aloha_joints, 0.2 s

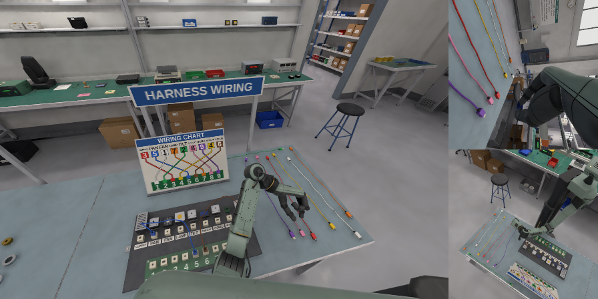R joints 104 24 95 -68 -107 13, -239 -417 933, -36 62 -69, -92 -35 16, 5, tips 20 39 149, 21 73 150, 8 53 90, -13 48 80. Torso joints 593. Base. Head -85 42. Camera 38 -83 1580, 7 -74 -67, -100 -9 0
[1.815, 0.425, 1.654, -1.184, -1.863, 0.230, 0.04, 0.020, 0.039, 0.149, 0.021, 0.073, 0.150, 0.008, 0.053, 0.090, -0.013, 0.048, 0.080, 0.593, 0.000, 0.000, 0.000, -1.479, 0.732]

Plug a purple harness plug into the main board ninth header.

[1.808, 0.418, 1.531, -1.176, -1.850, 0.274, 0.04, 0.020, 0.039, 0.149, 0.021, 0.073, 0.150, 0.008, 0.053, 0.089, -0.013, 0.048, 0.080, 0.593, 0.000, 0.000, 0.000, -1.477, 0.732]
